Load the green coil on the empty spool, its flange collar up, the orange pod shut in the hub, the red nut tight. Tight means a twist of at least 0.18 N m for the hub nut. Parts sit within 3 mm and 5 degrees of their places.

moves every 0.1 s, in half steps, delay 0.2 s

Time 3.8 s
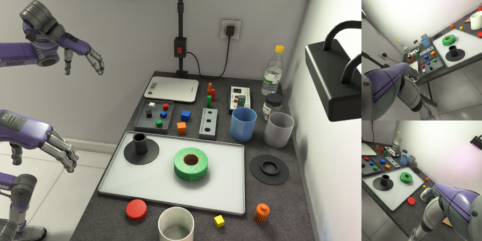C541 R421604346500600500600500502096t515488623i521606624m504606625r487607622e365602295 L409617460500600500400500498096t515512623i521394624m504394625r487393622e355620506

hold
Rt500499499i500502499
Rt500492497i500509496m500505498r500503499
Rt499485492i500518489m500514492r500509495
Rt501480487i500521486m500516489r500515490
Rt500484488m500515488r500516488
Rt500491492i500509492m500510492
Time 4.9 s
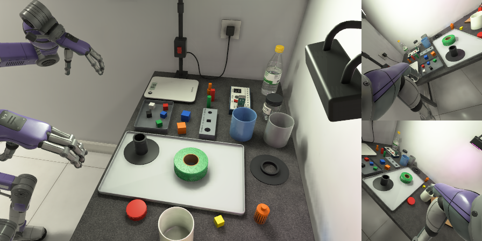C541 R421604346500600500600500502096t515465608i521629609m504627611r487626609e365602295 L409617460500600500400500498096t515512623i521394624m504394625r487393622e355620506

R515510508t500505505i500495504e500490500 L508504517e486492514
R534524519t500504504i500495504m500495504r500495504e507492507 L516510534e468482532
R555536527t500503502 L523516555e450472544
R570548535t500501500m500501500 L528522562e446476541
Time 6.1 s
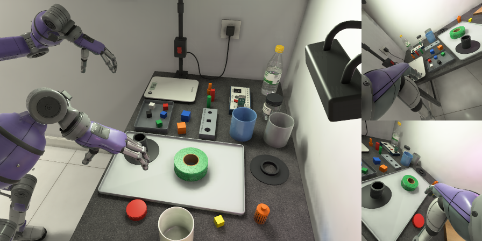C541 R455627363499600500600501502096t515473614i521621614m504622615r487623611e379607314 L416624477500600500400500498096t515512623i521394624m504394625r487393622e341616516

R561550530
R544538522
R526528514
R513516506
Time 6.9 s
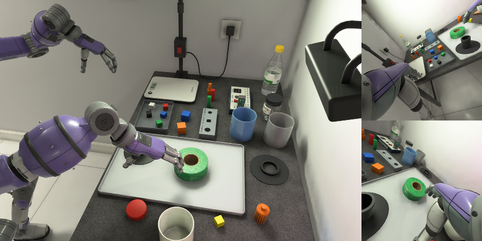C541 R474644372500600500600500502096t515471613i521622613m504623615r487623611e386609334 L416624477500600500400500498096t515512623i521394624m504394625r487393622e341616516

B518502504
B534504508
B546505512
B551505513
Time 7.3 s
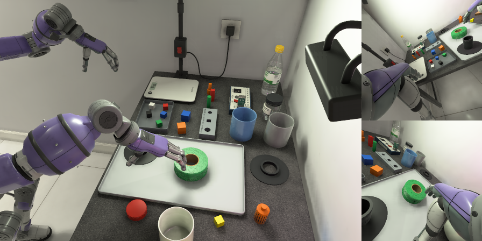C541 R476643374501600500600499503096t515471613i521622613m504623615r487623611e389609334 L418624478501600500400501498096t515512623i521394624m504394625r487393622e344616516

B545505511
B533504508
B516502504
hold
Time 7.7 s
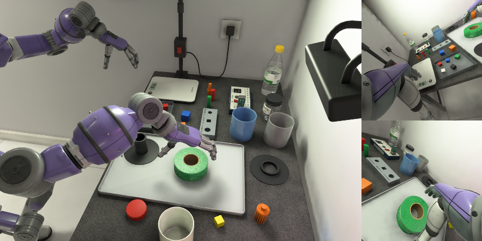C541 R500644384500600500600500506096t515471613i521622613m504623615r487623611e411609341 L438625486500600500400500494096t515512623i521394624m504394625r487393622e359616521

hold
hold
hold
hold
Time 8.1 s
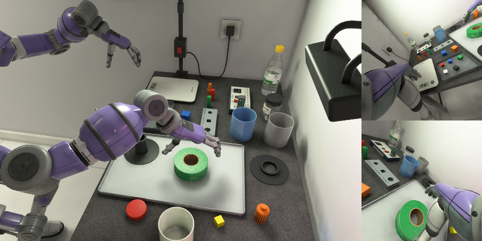C541 R501643385500600500600500507096t515471613i521622613m504623615r487623611e416609342 L439624486500600500400500493096t515512623i521394624m504394625r487393622e363616522

hold
R498510500
R500526500
R500542500
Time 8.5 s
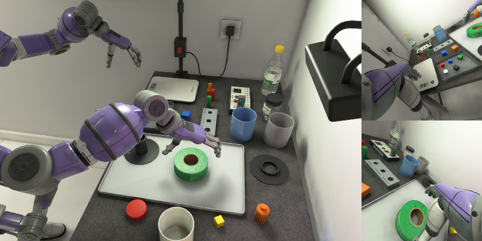C541 R501644385500600500600500507096t515471613i521622613m504623615r487623611e415609342 L439624486500600500400500493096t515512623i521394624m504394625r487393622e363616522

R500546500
R500538500
R500524500
R498512500
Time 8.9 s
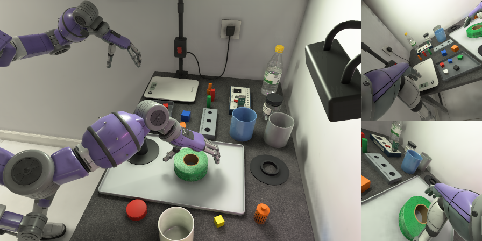C541 R501651385500600500600500507096t515471613i521622613m504623615r487623611e415612342 L439624486500600500400500493096t515512623i521394624m504394625r487393622e363616522

hold
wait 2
Rt500505503i500496503m500495504r500495504
hold
Ri500496503m500495504r500495504
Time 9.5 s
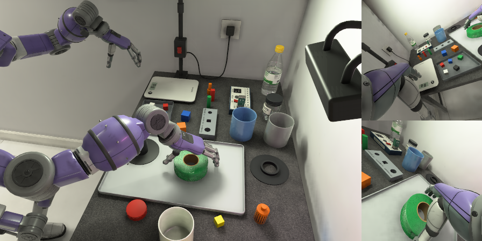C541 R501654385500600500600500507096t515471613i521622613m504623615r487623611e414614342 L439624486500600500400500493096t515512623i521394624m504394625r487393622e363616522

Ri500496503m500494503r500494504
Rt500501501i500496503m500494503r500494504
Rt500502501i500496503m500495503r500494503
Rt500503502i500495503m500496503r500494503
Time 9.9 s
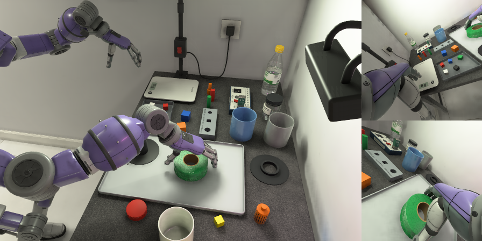C541 R501654385500600500600500507096t515476616i521617617m504616620r487617616e414614342 L439624486500600500400500493096t515512623i521394624m504394625r487393622e363616522

Rt500504502i500495503m500496503r500495503
Rt500504502i500495503m500495502r500496502
Rt500504502i500495503m500494502r500495501
Rt500505503i500499500m500495501r500495500
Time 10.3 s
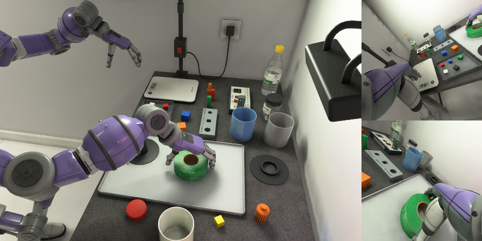C541 R501654385500600500600500507096t515479618i521611621m504610624r488609620e414614342 L439624486500600500400500493096t515512623i521394624m504394625r487393622e363616522

Rt500504503m500496501r500494500
R500502500i500500499m500495500r500494500
Rt500501500r500494500
Rt501518505i500490504m500498500r500499500
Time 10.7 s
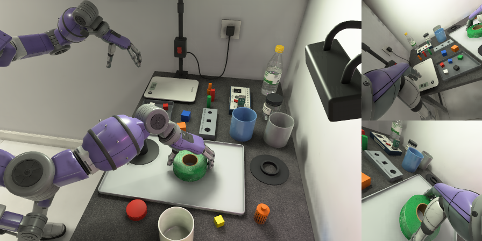C541 R501654385500600500600500507096t515482621i521610622m504604625r488602621e414614342 L439624486500600500400500493096t515512623i521394624m504394625r487393622e363616522

Rt501531507i500483505m500495501
Rt501541506i499478506m500491501
hold
Rm500490501
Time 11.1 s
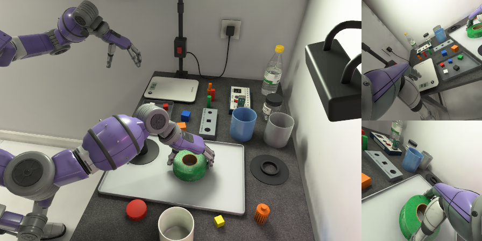C541 R501654385500600500600500507096t515483621i521608623m504602625r488599621e414613342 L439624486500600500400500493096t515512623i521394624m504394625r487393622e363616522

R502500498
R502494498
R500478500
R496456503t500537505r500497501
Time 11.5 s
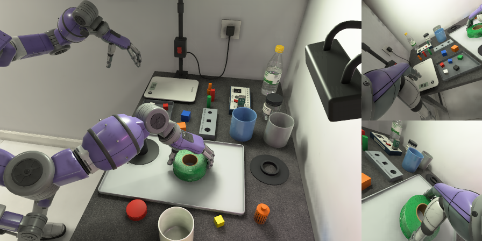C541 R501654385500600500600500507096t515485622i521607624m504603626r488600621e414613342 L439624486500600500400500493096t515512623i521394624m504394625r487393622e363616522

R483438510
R466428516
R449428524m501488500r500496501
R433436534
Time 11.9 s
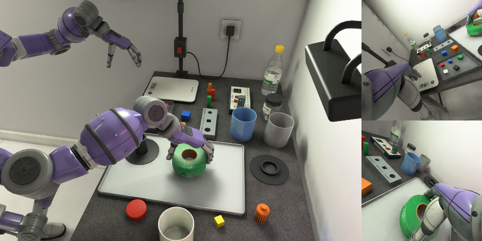C541 R500646386500600500600500507096t515485622i521607624m504603626r488599622e415610340 L439624486500600500400500493096t515512623i521394624m504394625r487393622e363616522

R422448538e496498485
R416460542
R412474543
R410484543
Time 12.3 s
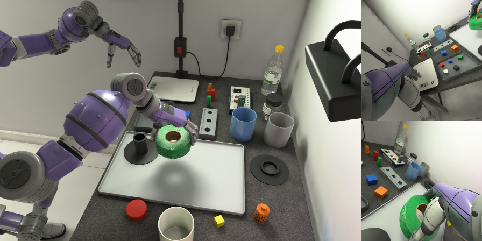C541 R487633392501600500600499507096t515485622i521607624m504603626r487599622e414608336 L439624486500600500400500493096t515512623i521394624m504394625r487393622e363616522

R420498538
R435508532
R453516524
R474518513
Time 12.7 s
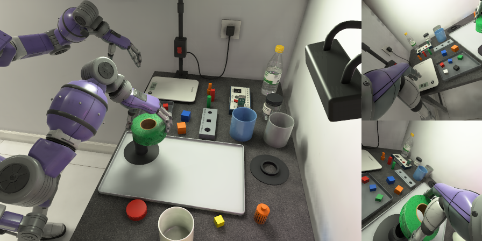C541 R468629401501600500600499507096t515485622i521607624m504603626r487599622e414609335 L439624487500600500400500493096t515512623i521394624m504394625r487393622e363616522

R489514507
R498506502
hold
hold
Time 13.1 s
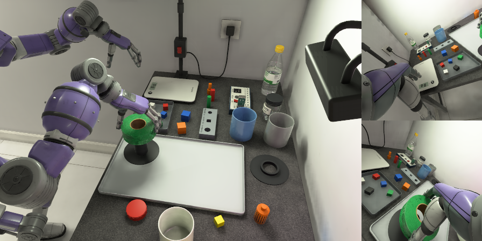C541 R462632404500600500600500507096t515485622i521607624m504603626r487599622e413611335 L439624486500600500400500493096t515512623i521394624m504394625r487393622e363616522

R498504500
R498510500498500502500
R498518500
R498522502498500502500
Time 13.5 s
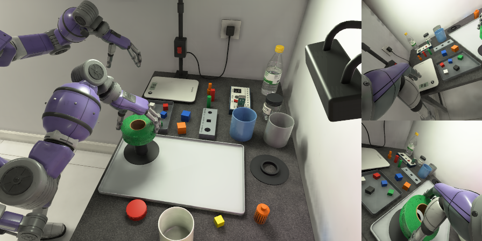C541 R462634404500600500600500507096t515485622i521607624m504603626r487599622e413611335 L439624486500600500400500493096t515512623i521394624m504394625r487393622e363616522

R500522500
R500514500
R500506500
Ri499481505r501496500
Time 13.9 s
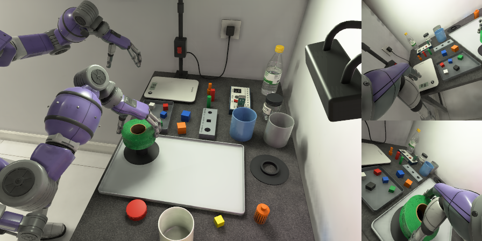C541 R461638404499600498600501507096t515485622i521607624m504603626r487599622e413613336 L439624487500600500400500493096t515512623i521394624m504394625r487393622e363616522

hold
hold
R500506500
R500518500e496518501
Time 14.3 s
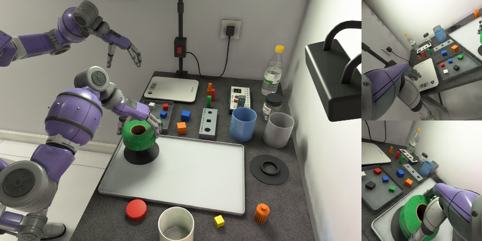C541 R461639404499600499600501507096t515485622i521607624m504603626r488599622e413614335 L439624486500600500400500493096t515512623i521394624m504394625r487393622e363616522

R500534500
R498546500
R500546498
R500540500
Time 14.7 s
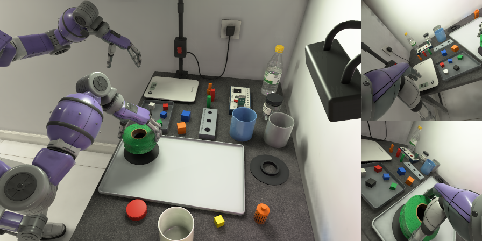C541 R461643404499600499600501507096t515485622i522607624m504603626r488599622e412617335 L439624487500600500400500493096t515512623i521394624m504394625r487393622e363616522

R500528502
R500516500
R500506500
R500502500
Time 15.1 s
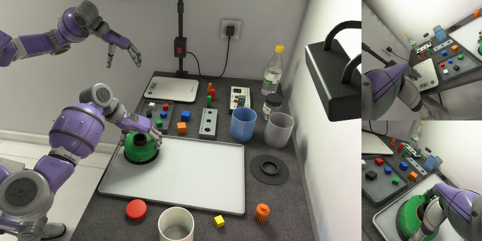C541 R461652404499600498600501507096t515485622i522607624m504603626r488599622e410621335 L439624487500600500400500493096t515512623i521394624m504394625r487393622e363616522

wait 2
Rt500518504i499491503m500494501r500499500
Rt500499500i500499500m500499500r500500501
Ri500501500m500501500r500501500
Rt500499500i500501499m500502500r500502500
Ri500505498m500503500r500503500
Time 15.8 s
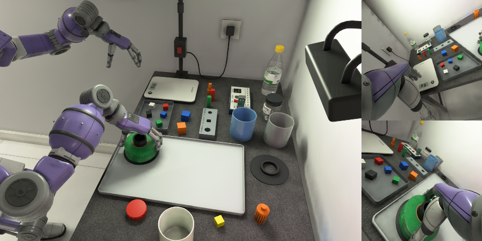C541 R461653404499600499600501507096t514481620i522608623m504603626r488599622e410621334 L439624486500600500400500493096t515512623i521394624m504394625r487393622e363616522

Rt500501500i500503498m500503499r500503500
Rt501496497i500508495m500508496r500512496
Rt500490494i500512492m500513492r500514494
R500500500t501489491i500512491m500513491r500516491
Rt499495496i499505496r500509494
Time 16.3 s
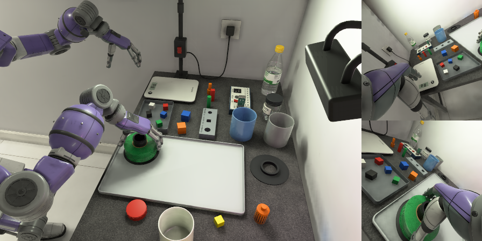C541 R461653404499600498600501507096t515480620i522611622m504606625r488603622e410621334 L439624486500600500400500493096t515512623i521394624m504394625r487393622e363616522

Ri499500500m500504498r500505496
Rr500502499
R500498500t501502500
R500490500
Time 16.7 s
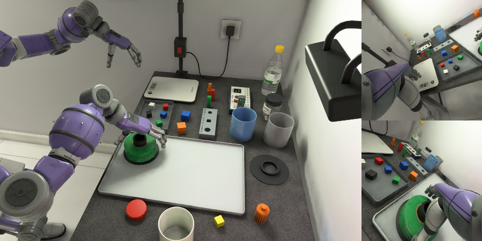C541 R461653404499600498600501507096t515470613i521622614m504620616r488620613e410621334 L439624486500600500400500493096t515512623i521394624m504394625r487393622e363616522

R500480500
R500462500t500499500
R500446500
R500442500
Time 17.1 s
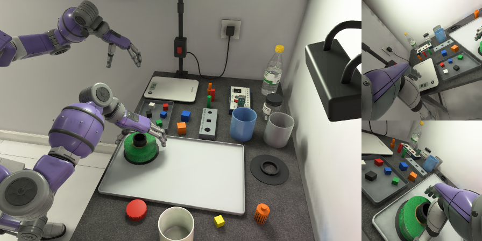C541 R461651404499600499600501507096t514473614i521621615m504621616r488622612e410620334 L439624486500600500400500493096t515512623i521394624m504394625r487393622e363616522

R500450500
R500464500
R500476500
hold
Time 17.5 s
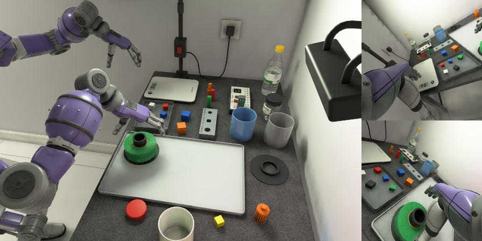C541 R461639404499600499600501507096t515473614i521621615m504621616r488622612e413614335 L439624486500600500400500493096t515512623i521394624m504394625r487393622e363616522

hold
hold
R500500500
hold
Rt500502501i501498502m500499501r500498501
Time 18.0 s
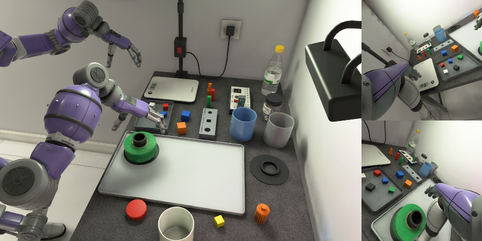C541 R461636404499600499600501507096t515473614i521621615m504621616r488622612e413613336 L439624486500600500400500493096t515512623i521394624m504394625r487393622e363616522

Rt500506504i502493505m501495503r499481504
Rt502510507i502490507m502490506r500438494
Rt499512507i502489506m502488507r502426468
Rt501509505i501491505m501490506r503447452
Rt499506502r502480466
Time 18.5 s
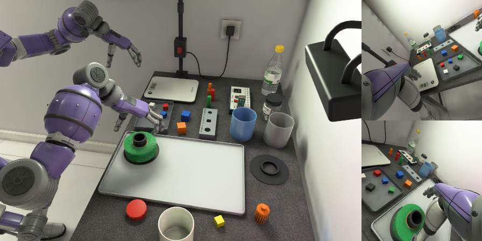C541 R461636404499600499600501507096t516480620i523614621m505614621r487575613e413613336 L439624486500600500400500493096t515512623i521394624m504394625r487393622e363616522

hold
Rr501499494
Rr500500495
Rr500501496
